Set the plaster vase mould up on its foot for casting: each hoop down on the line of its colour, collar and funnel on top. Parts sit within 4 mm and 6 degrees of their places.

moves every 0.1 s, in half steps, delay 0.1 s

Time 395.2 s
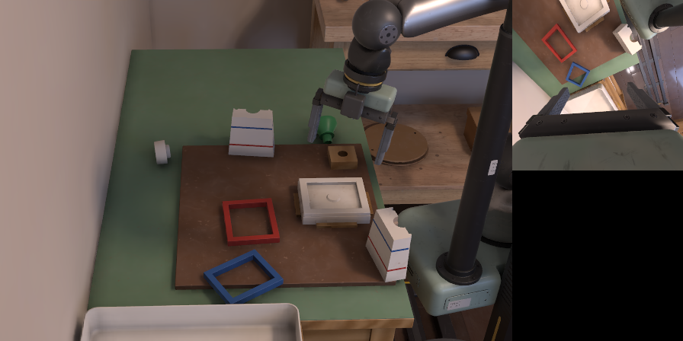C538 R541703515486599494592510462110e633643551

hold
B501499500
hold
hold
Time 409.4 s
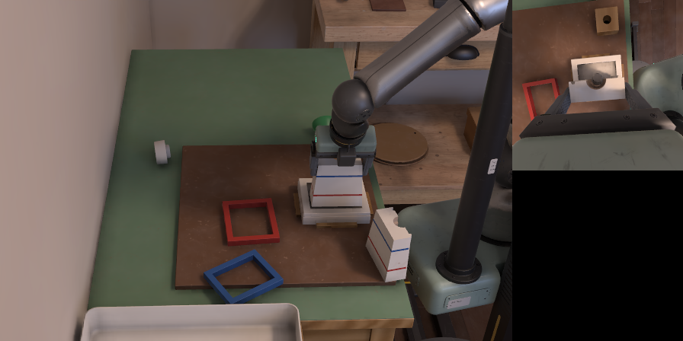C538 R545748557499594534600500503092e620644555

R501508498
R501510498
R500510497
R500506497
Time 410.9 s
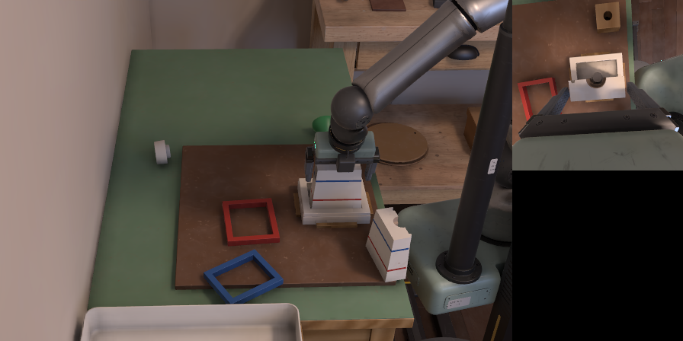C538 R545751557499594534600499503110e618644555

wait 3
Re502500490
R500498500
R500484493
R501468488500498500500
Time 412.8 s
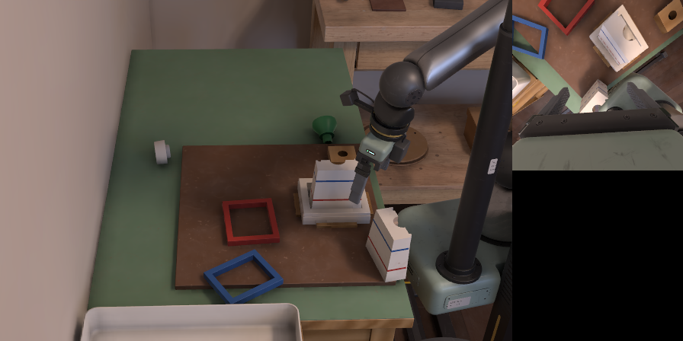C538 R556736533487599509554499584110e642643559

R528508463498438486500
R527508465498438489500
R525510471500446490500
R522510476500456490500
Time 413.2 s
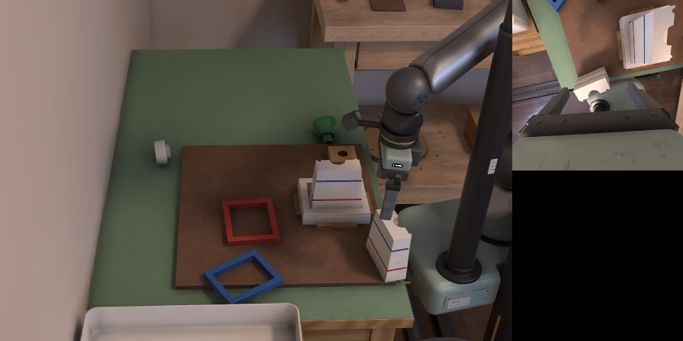C538 R563737524494600501502500600110e642643559

R515512482500468493500
R508512489501480496500e485500504
R503508495e488500506
R501504498
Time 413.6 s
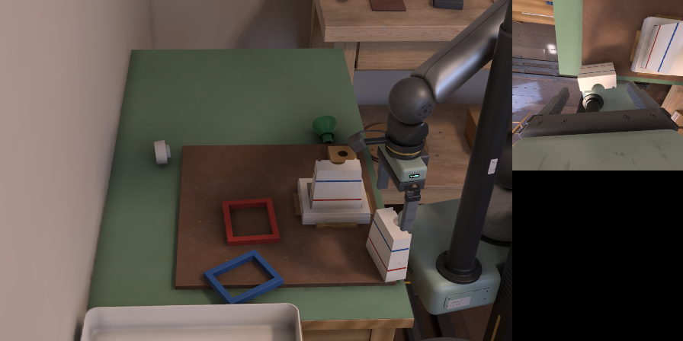C538 R567740520500600500476500597110e639643559

hold
hold
hold
R502512501
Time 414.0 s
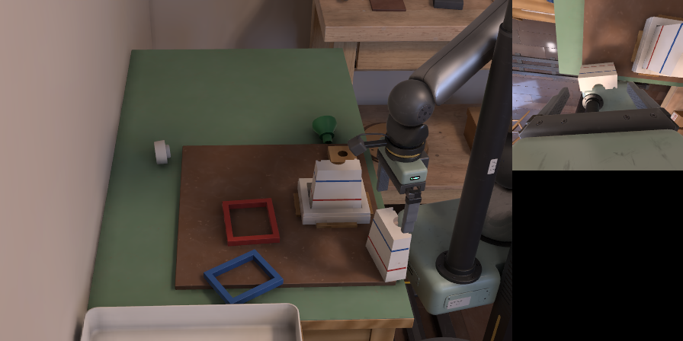C538 R567740520500600500476500597110e639643560

R502528501
R502540501
R502544501
R502544501
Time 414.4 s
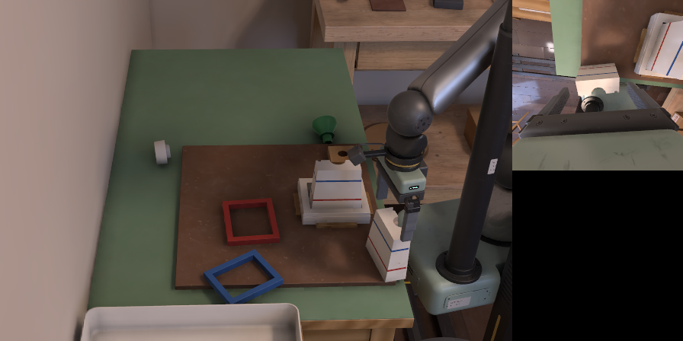C538 R567747520500600500476500597110e636643558

R500540500
R500534500
R500526500
hold
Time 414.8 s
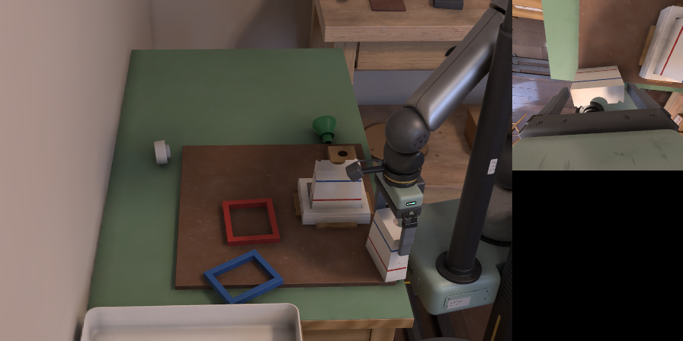C538 R568755520500600500476500597110e632643555

R500504500
hold
R500500500500500500460
R500498500500500500460
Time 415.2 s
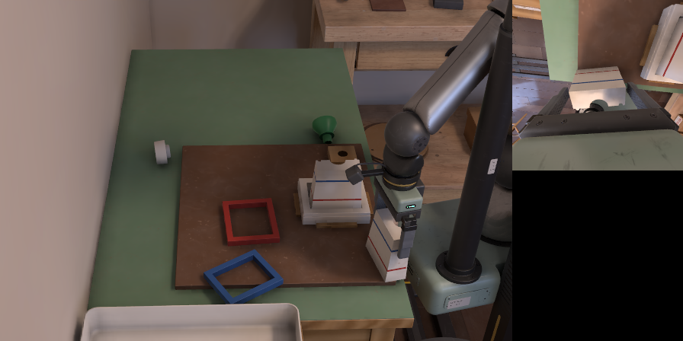C538 R568756520500600500476500597109e631643555

R500498500500500500460
R500500500500500500490
R500500500500500500490
R500498500500500500490
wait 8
R500478500
R500454500
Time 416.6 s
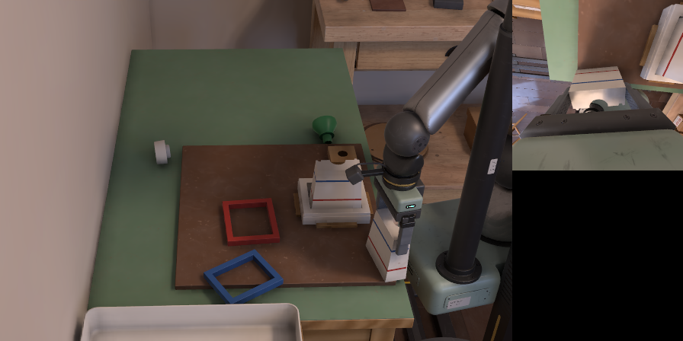C538 R568756520500600500476500597092e631643555

R498426503500502500500
R495400507500506500500
R495388514500512500500
R493392524500520500500
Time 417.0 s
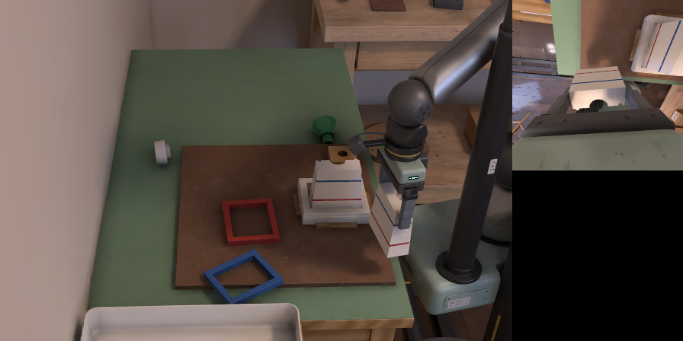C538 R567738521500600500479500598092e639643559

R487416540500532500500e526504518
R481444555500542500500
R477472564500550500500
R473490569500558500500
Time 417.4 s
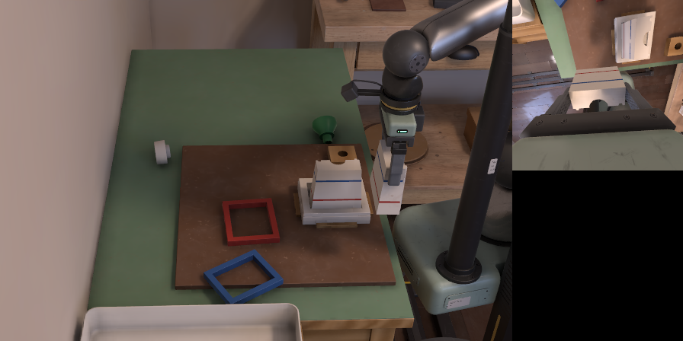C538 R564722531500600500506500600092e646644563

R473496574500560500500
R473498576502560501500
R474498575502560501500
R474498572500560500500
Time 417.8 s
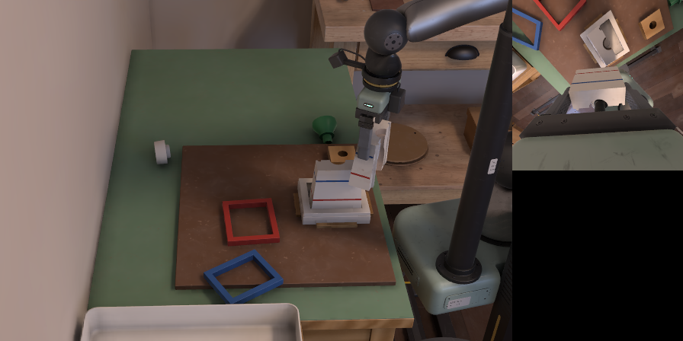C538 R558721545500600500545500589092e645644561

R473496574500558500500
R474496575500558500500
R476498573500560500500
R474498572502560501500
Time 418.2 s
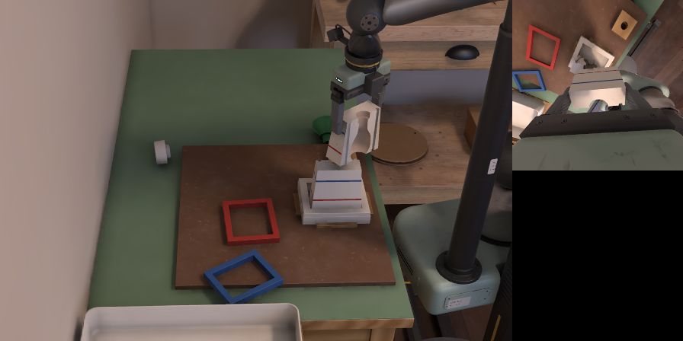C538 R552721564501600499583500555092e640643559

R476504566502556501500
R478514556500552500500
R482538529500542500500
R486560502502530501500
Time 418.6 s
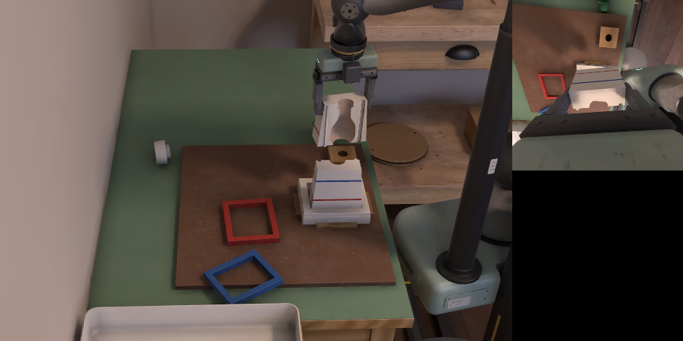C538 R546724577500600499599500516092e633643558

R494568484500518500500
R497564476500508500500
R500556473500504500500
R501548471
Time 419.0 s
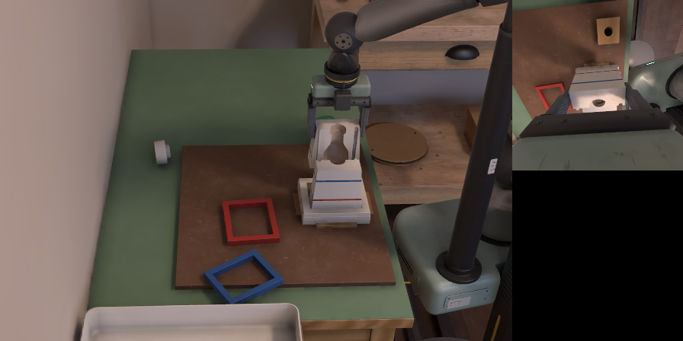C538 R545739574500600500600500504092e627643558

R502540477
R501530484
R501514491
hold
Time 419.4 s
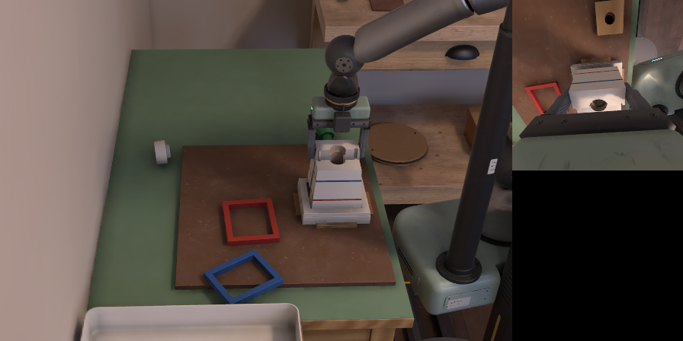C538 R545747569500600500600500503092e623643558

hold
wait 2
R500498497
R499500494
R499502492
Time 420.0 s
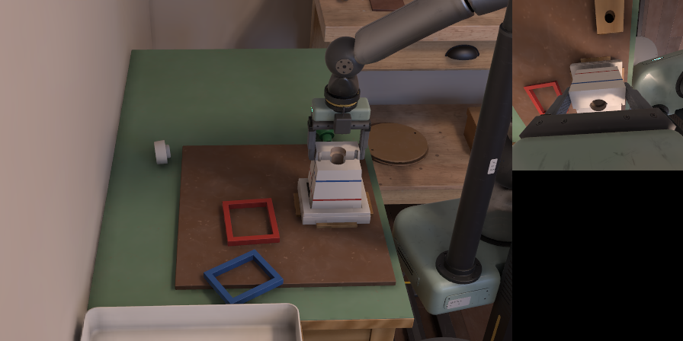C538 R545747568500600500600500504092e623643558

R500502490
R501504491502502501500
R501506496
R500508497
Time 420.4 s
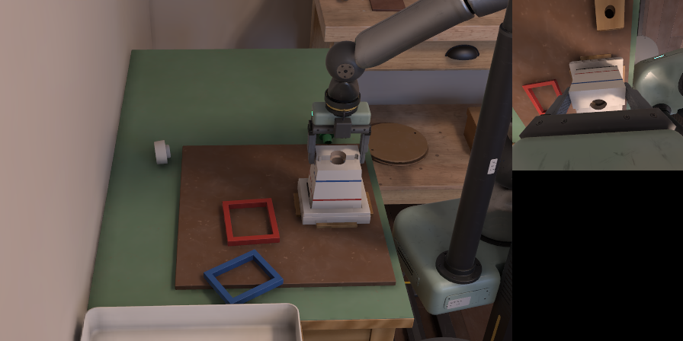C538 R545748567500600500600500503092e623643557

R501510498
R501508498
R500508500
R500506500
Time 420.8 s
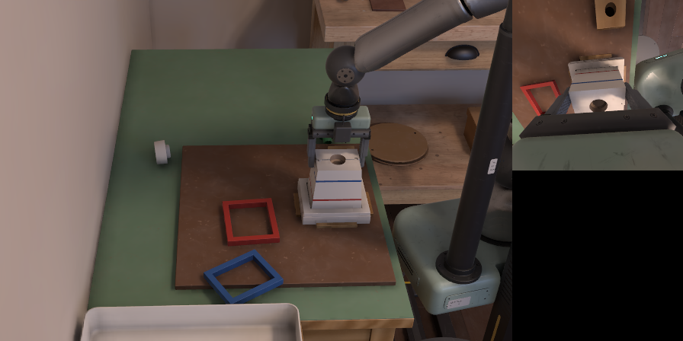C538 R545750567500600500600500503092e622644557

hold
R500502500500500500500
hold
hold
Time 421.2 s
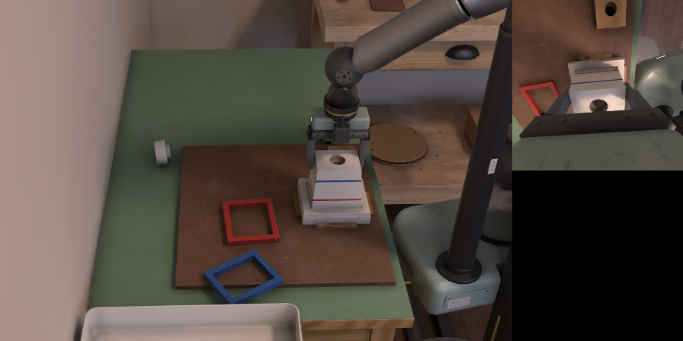C538 R545751567500600500600500503092e621644557

R500498500
hold
hold
hold
R500500500500500500518
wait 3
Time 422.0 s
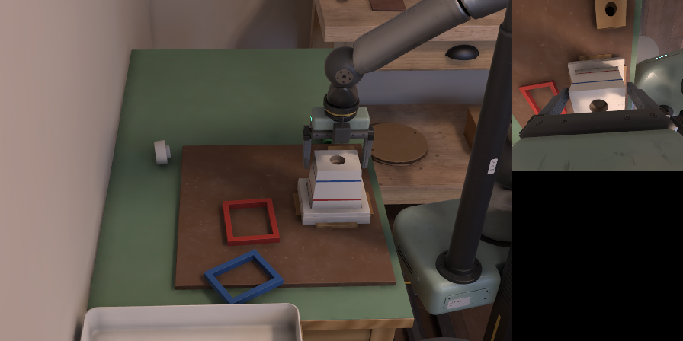C538 R545751567500600500600500503110e621644557

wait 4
R500502500
hold
hold
hold
R500484500
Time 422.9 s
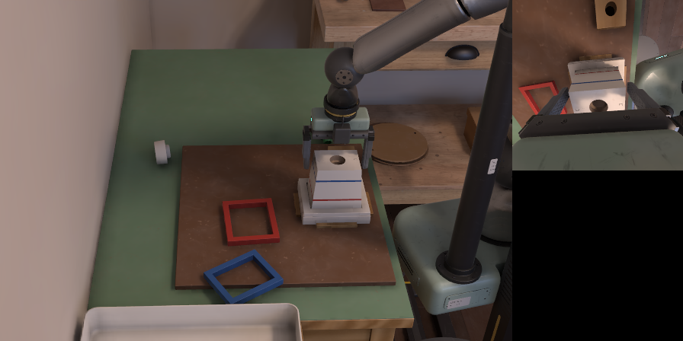C538 R545751567500600500600500503110e621644557

R501466498
R499442494
R492426490
R486432475503498500500
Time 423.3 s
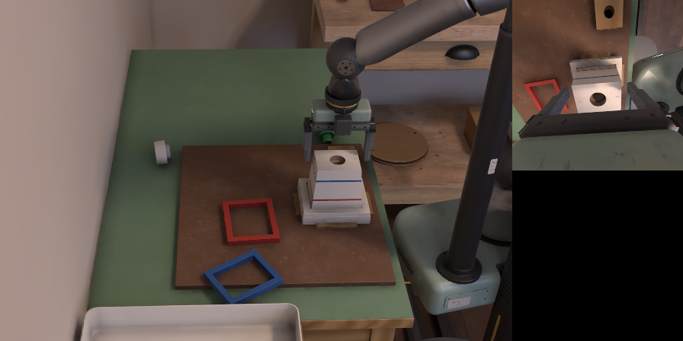C538 R545744566500600500600500503110e625643557

R475452458506498499500
R463486438507496500500
R451520427507496500500
R438542428507496500500
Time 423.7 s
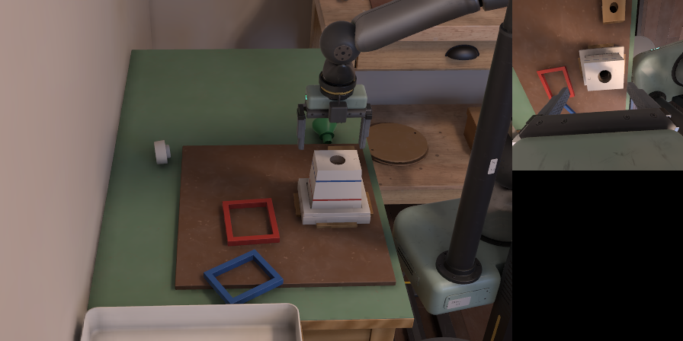C538 R540733557500600504600500505110e624643556

R428552439507496500500
R417554459506496502500
R410554476506494502500
R410552493508494503500
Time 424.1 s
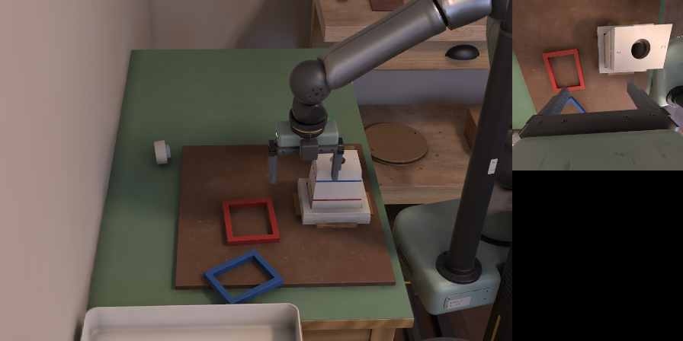C538 R524744544500600509600499508110e605647552

R414552504506496502500e413540478
R430550509506498502500
R447546509504498501500
R470536508502498501500
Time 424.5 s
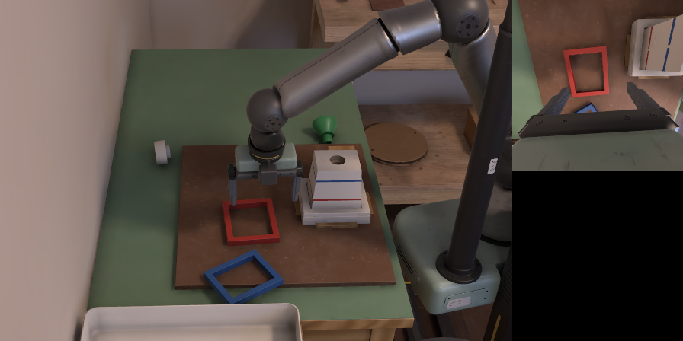C538 R506756543499599515599499511110e586656547

R488528506
R498514503
hold
hold
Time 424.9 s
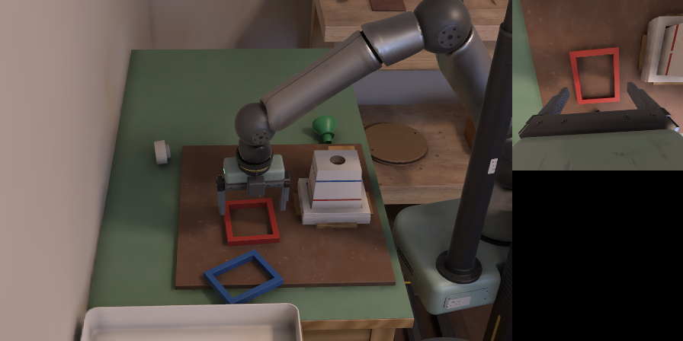C538 R502762544498599515599500512110e581659547

hold
hold
R499514502
R499528504
R498538506
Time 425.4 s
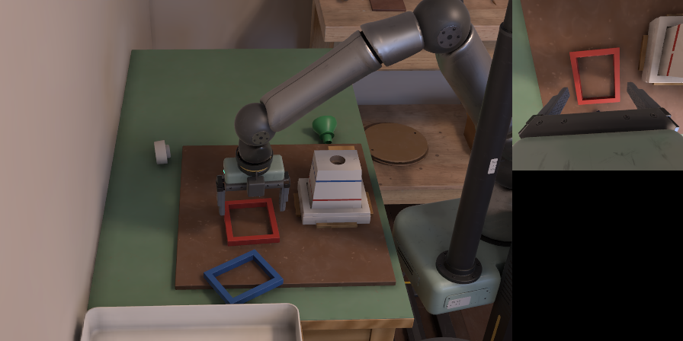C538 R502763544498599515599500512110e580659547

R500540507
R498534506
R499524504
R500512503
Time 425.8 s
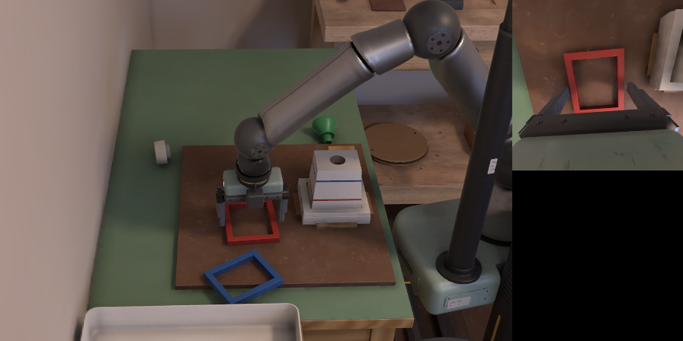C538 R502770545499599515599500512110e577662546

hold
R500500500
R500500500500500500460
R500500500500500500460
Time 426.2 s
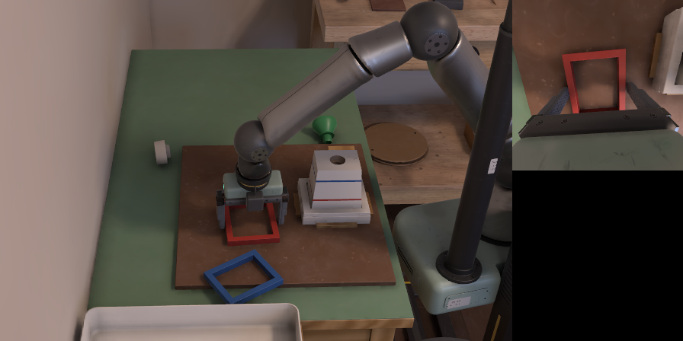C538 R502772546498599515599500512110e576662546

R500500500500500500460
R500500500500500500490
R500500500500500500490
R500500500500500500490
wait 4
R500482500
R502460501
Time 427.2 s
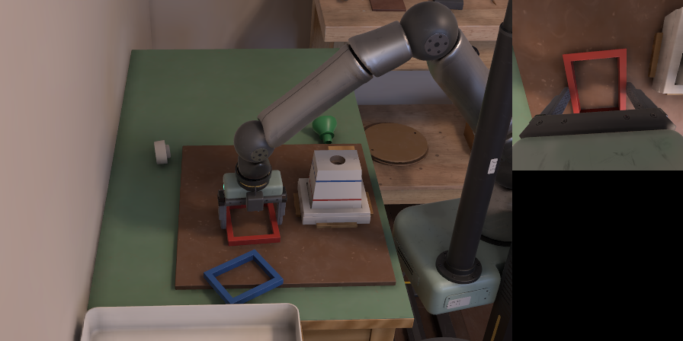C538 R502772546498599515599500512103e576662546

R506434502500496500500
R512412504500488500500
R523400509500476500500
R537400514500466500500
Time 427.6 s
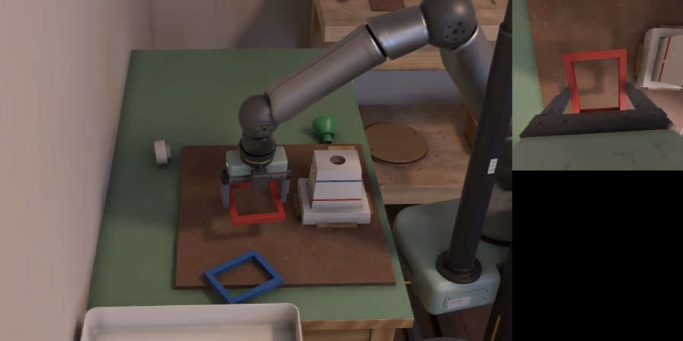C538 R504756547497599515598500518103e583657548

R549416517500454500500
R557436520500446500500
R558456521501444498500
R559470520501444498500
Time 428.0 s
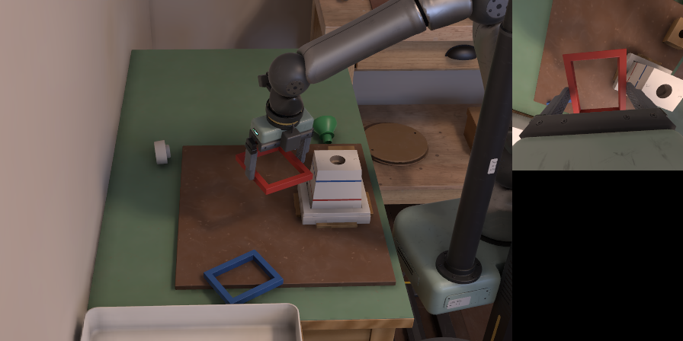C538 R515739551491599513585501553103e601648553

R558482521501444498500
R559490520500444500500
R559494520498444499500
R561496521500444497500
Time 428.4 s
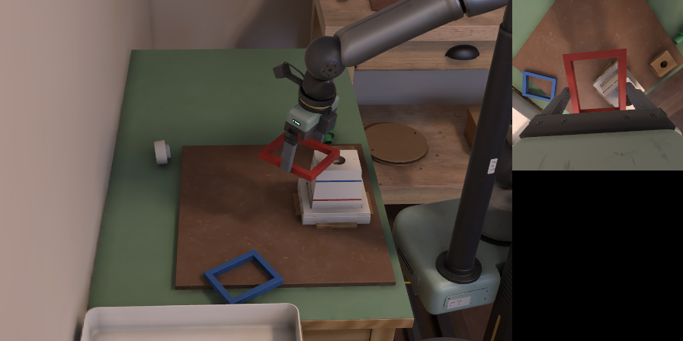C538 R528736555487599508555500583103e617644556

R558500521501442498500
R559502520500444500500
R555506516500450500500
R546512515500458500500
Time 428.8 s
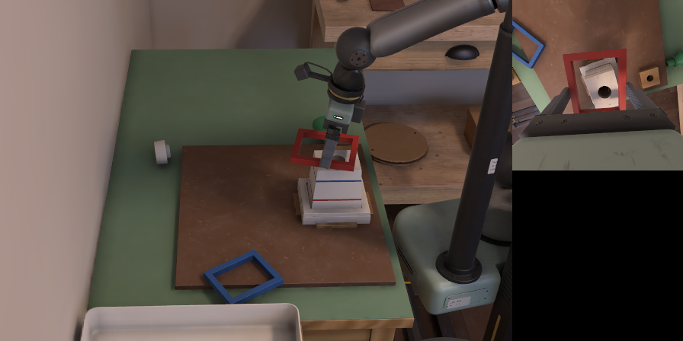C538 R541736560485599502516500599103e632643556

R529520511501472498500
R517520507501484498500
R506514502
hold
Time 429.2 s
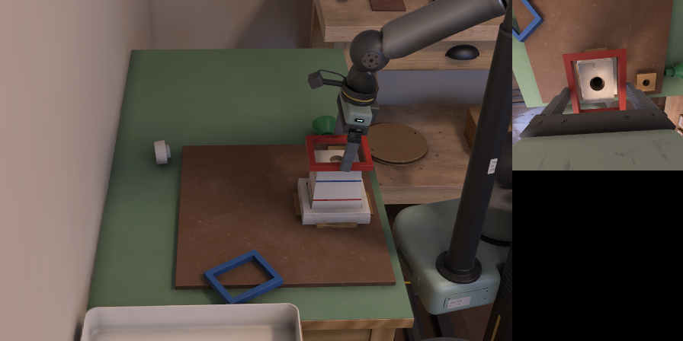C538 R547740562485599500497500600103e637643556

hold
hold
hold
R500514500
R501530498
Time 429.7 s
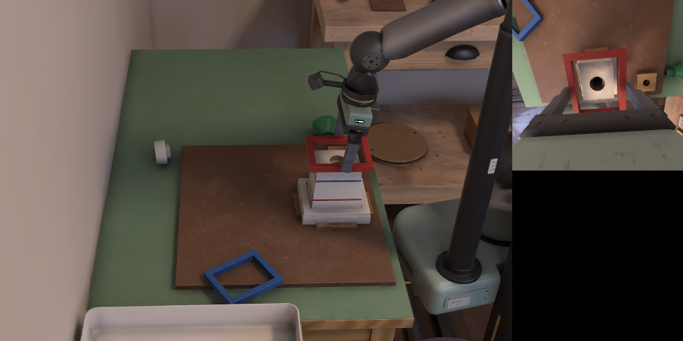C538 R547740562485599500497500600103e637643556

R501542498
R500548500
R500552500
R500550500
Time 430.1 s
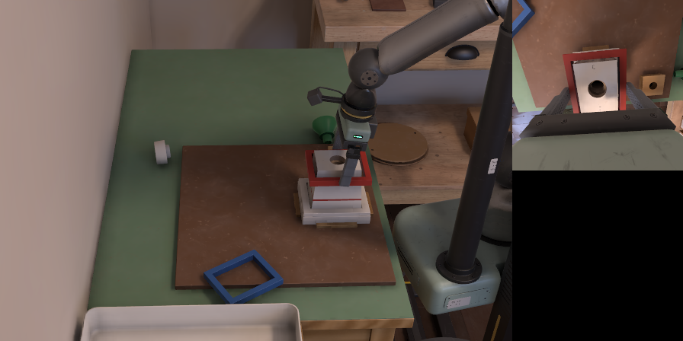C538 R547750562485599500497500600103e632643556

R502546501
R500542500
R500532500
R503522500498500499500
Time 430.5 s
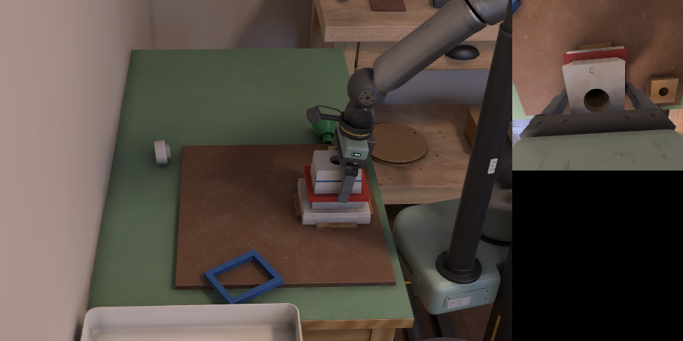C538 R547760562484599500496500600103e625643557

R503518500
R503514500
R503514500
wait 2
R503508500
R503502500500500497510
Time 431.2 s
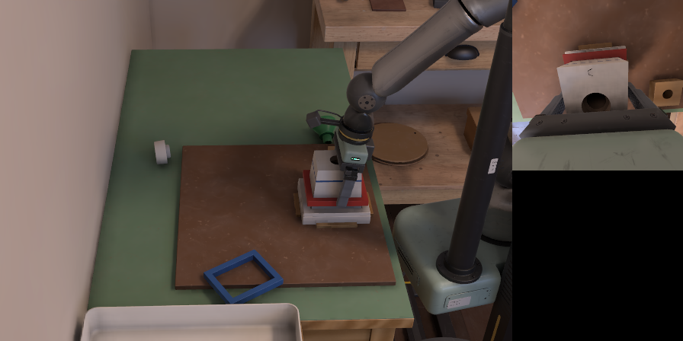C538 R546762562484599499496500600103e623643557

hold
hold
R502498501
hold
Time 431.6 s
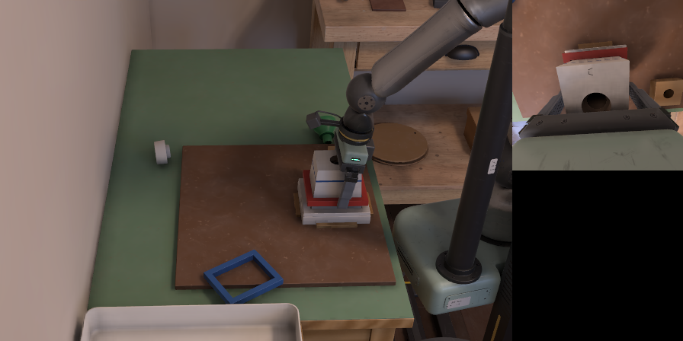C538 R547762562485599499496500600110e623643557

hold
hold
R500482500
R498458499
R497430498
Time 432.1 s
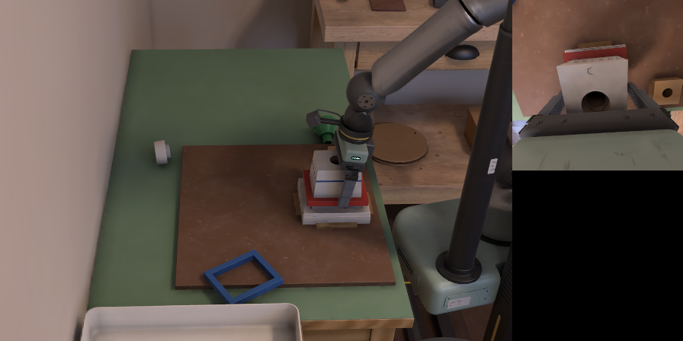C538 R547760562485599499496501600110e624643557

R495410494500498500500
R487406484500494500500
R475418473500492503500
R462454456500488503500
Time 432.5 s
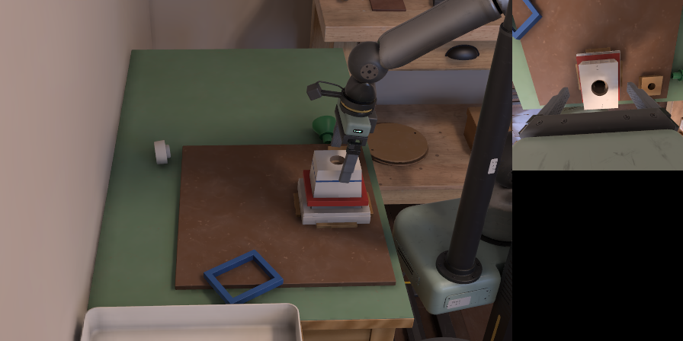C538 R545742560485599499494500600110e635643556

R451490441500482503500
R434518427499476504500
R427530417498474506500
R423532412497474508500
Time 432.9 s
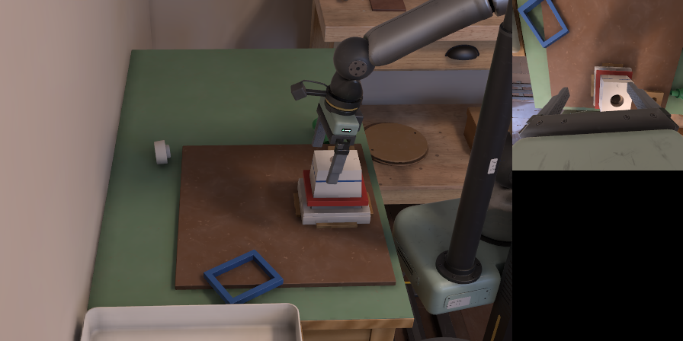C538 R535738548482598497481500598110e627643555

R423532412497474508500e415516485
R424534410497472508500
R424534410497472508500
R427536417498474506500
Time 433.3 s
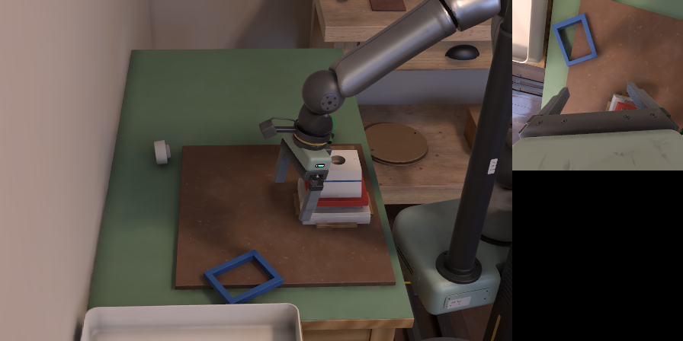C538 R518745528479597491461500592110e609646552

R432542423497476505500
R445552442497484505500
R462556464498492503500
R478548479499496502500
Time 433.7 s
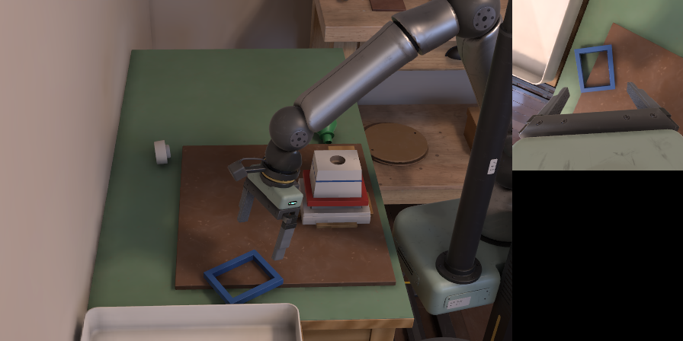C538 R504754511478596486447500585110e591653548

R490534490
R497518498
hold
hold
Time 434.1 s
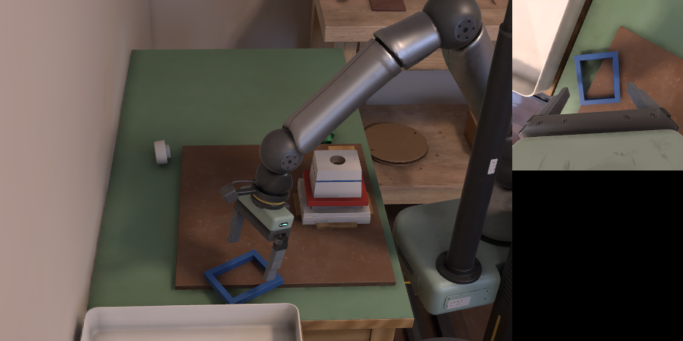C538 R501762508478596485445500584110e585657546

hold
hold
R497512498
R493528495
R491538496
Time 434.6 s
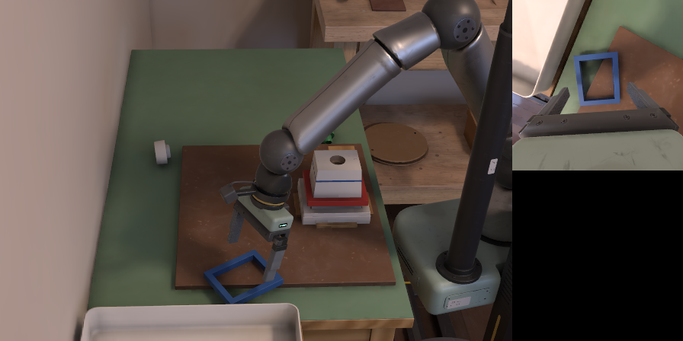C538 R500763508477596485445500584110e584657546

R491540496
R492534494
R493524495
R498512499
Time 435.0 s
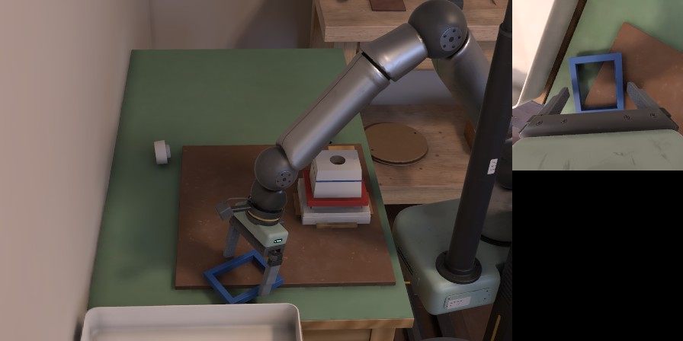C538 R498771507477596485445500584110e579661544

R500504500
hold
R500500500500498500460
R500500500500498500460
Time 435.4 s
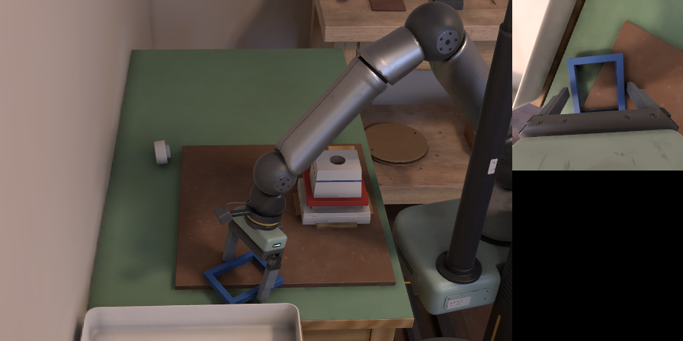C538 R498773507477596485445500584110e578662544

R500500500500500500460
R500500500500502500490
R500500500500500500490
R500500500500500500490
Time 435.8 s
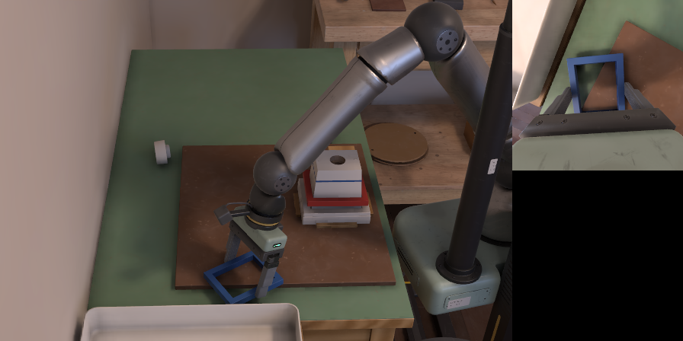C538 R498773507477596485445500583096e578662544

hold
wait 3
R500482500
R502462501
R507436507500502500500
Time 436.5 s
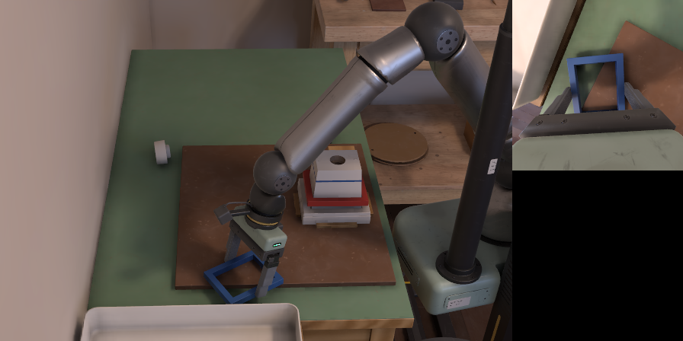C538 R498773507478596485445500583096e578661544

R513418516500504500500
R527408531500508500500e568460511
R539412545500514500500
R554424560500518500500
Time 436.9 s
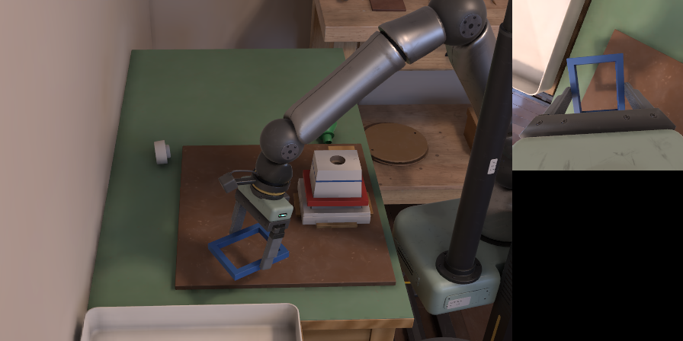C538 R500757510477596485447500585096e589654547

R560438571501520498500
R566454576501522498500
R571466579501524498500
R573470583500524500500
